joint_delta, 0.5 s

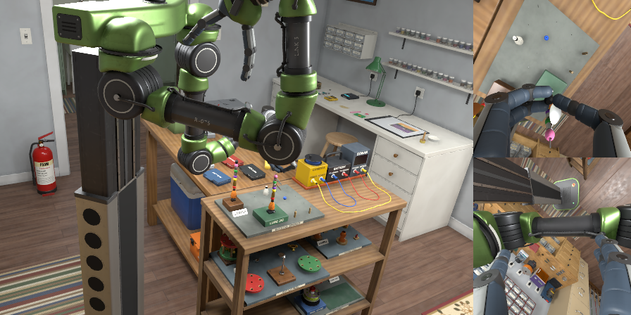R joints 0 77 113 0 110 1, 307 -206 1678, -37 -2 -93, 93 -1 -37, 126, tips 0 -75 145, 12 74 147, -12 74 147. L joints 50 -4 119 37 -89 120, 398 487 1074, 8 7 -99, 96 -27 6, 2, tips 0 9 129, 12 -9 130, -12 -11 130. Torso joints 821. Base. Camera 586 -1089 1884, -22 87 -44, 96 28 8

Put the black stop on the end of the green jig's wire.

R498500499498501500500t500500500 L446431630469482582498t500498499i500501500m500501500 B500500500
